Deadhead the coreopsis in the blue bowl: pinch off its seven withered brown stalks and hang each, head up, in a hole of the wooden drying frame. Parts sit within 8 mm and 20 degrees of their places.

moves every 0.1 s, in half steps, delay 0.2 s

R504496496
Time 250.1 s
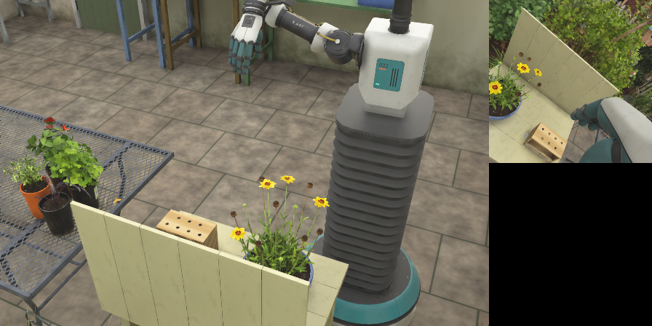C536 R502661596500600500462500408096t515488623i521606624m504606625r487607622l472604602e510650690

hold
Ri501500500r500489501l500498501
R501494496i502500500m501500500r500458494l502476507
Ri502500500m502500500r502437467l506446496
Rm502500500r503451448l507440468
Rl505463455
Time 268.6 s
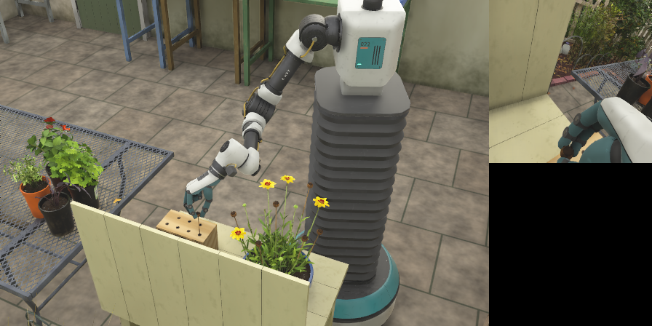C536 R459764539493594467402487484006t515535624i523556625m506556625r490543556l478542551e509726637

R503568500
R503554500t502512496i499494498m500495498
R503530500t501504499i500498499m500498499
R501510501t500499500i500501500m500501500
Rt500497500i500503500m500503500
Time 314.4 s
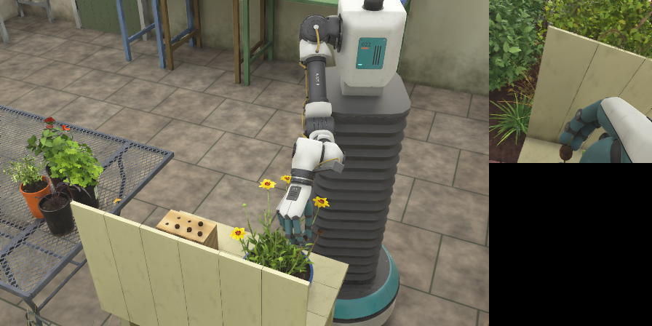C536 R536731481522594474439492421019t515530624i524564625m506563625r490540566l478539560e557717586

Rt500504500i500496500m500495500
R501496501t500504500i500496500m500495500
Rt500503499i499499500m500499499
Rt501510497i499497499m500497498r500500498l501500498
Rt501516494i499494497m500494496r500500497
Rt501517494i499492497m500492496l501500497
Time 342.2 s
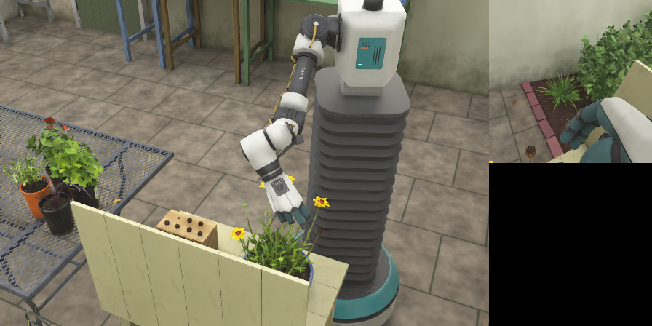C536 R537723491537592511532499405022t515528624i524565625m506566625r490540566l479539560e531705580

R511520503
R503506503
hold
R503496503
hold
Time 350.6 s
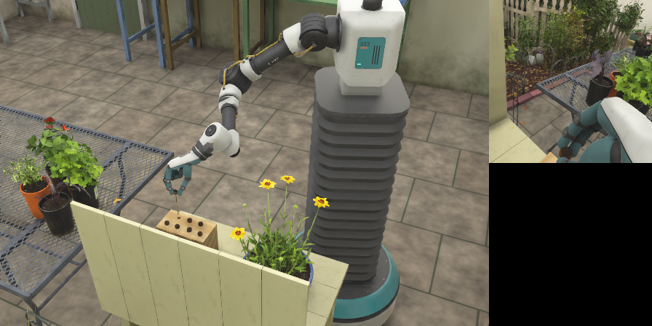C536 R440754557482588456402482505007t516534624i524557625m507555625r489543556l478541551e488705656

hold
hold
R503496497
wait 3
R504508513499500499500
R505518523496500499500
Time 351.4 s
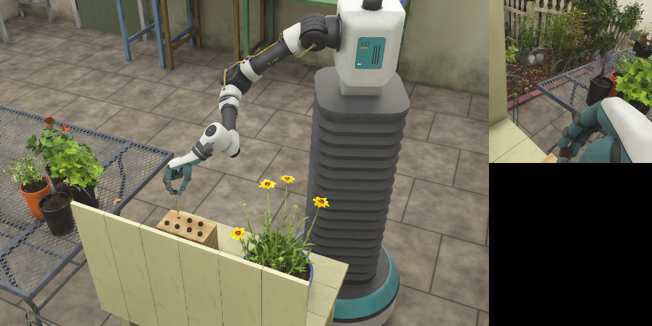C536 R440754557482588456402482505007t516534624i524557625m507555625r489543556l478541551e488705656

R503522520
R497522508
R497522500
R499520499
R501510499
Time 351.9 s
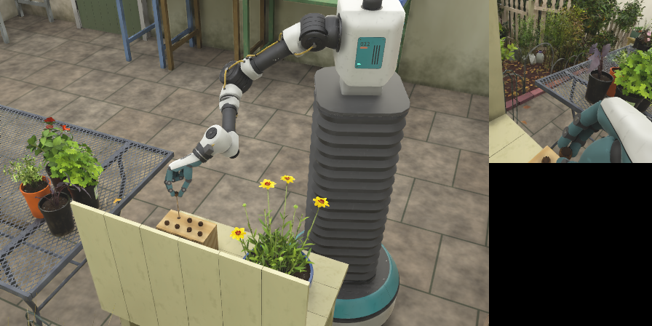C536 R440759560483587454402483505007t516534624i524557625m507555625r489543556l478541551e489705659

R501502499
hold
hold
hold
R503514500
R503536500
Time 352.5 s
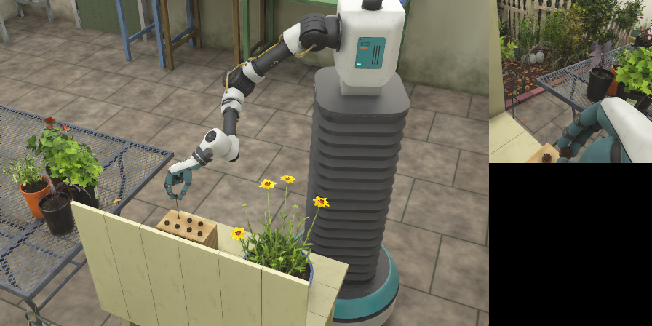C536 R440762560483587454402483505007t516534624i524557625m507555625r489543556l478541551e491708658

R503562500
R503572497
R504570499
R503556500t500512496i499495498m499493496
R503532500t500504499i500498500m500498499
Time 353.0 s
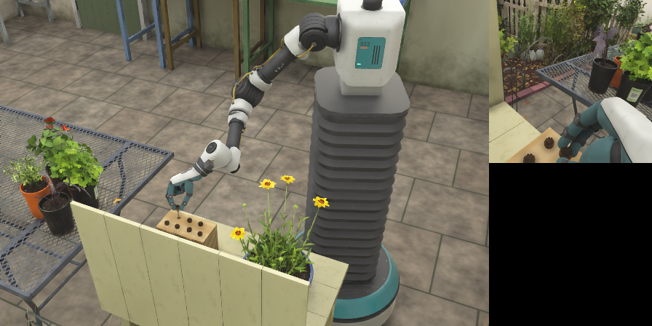C536 R440775560483587454402483505007t516534624i524557625m507555625r489543556l478541551e499718655

R503512500t500499500i500501500m500501500
Rt500497500i500503500m500503500
Rt500496500i500505500m500504500
Ri500504500
hold
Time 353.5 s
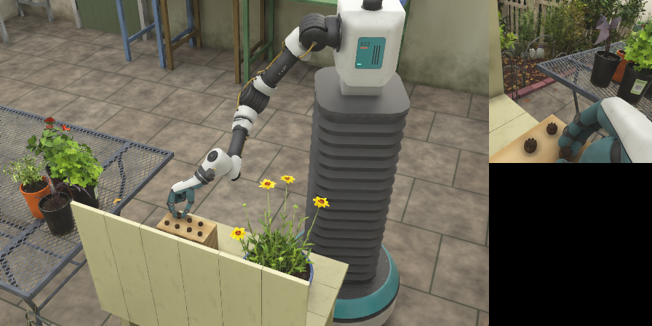C536 R440782560483587454402483505012t516532624i524559625m506558625r489543556l478541551e504722652

hold
hold
hold
hold
R500486500t500497500i500503500m500505500r500499501l500499501
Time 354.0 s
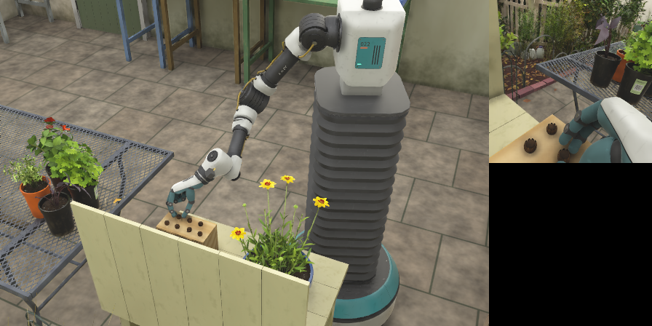C536 R440782560483587454402483505017t516530624i524562625m507560625r489543556l478541551e504722652

R501472499r500500503l500499504
R503450500t500499500r500498505l500499503
R508432500m500502500r500499503l501499506
R520418503r501497504l501499504
R532414505r501498504l501499504
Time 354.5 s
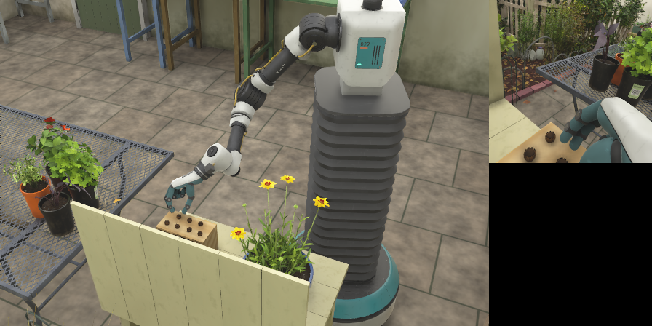C536 R440775560483587454402483505023t515527624i524565625m507565625r490541560l478540555e502720654

R541420505
R541434505r500500502
R531454503
R521470502r499501501
R511484500
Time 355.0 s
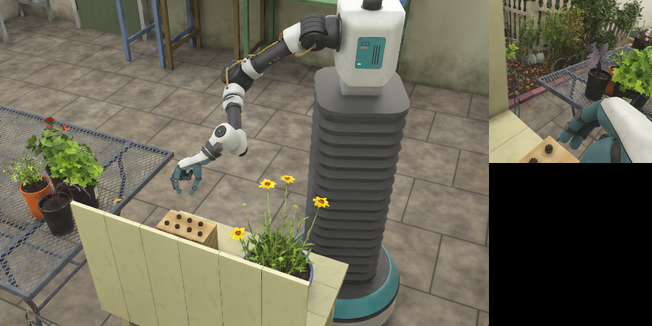C536 R448757562482587454402483505023t516528624i524565625m507566625r491539565l479539559e490705661

Rr500501501
hold
hold
hold
hold
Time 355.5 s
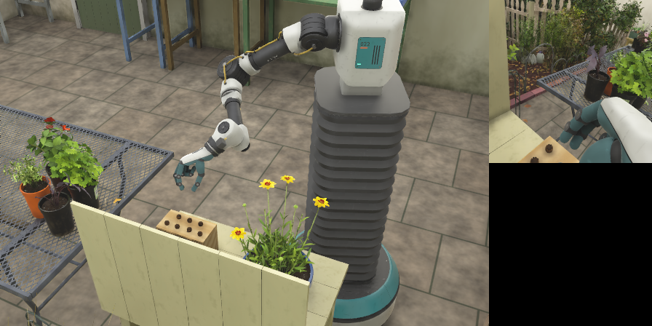C536 R450754562483587454402483505023t516528624i524565625m507566625r490540566l479539560e487701662

hold
hold
hold
hold
hold
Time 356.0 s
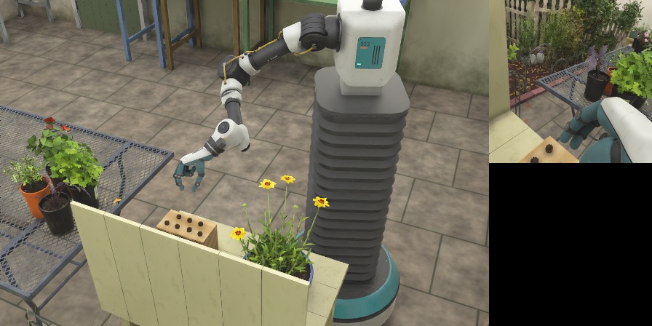C536 R450754562483587454402483505023t516528624i524565625m507566625r490540566l479539560e487701662

done
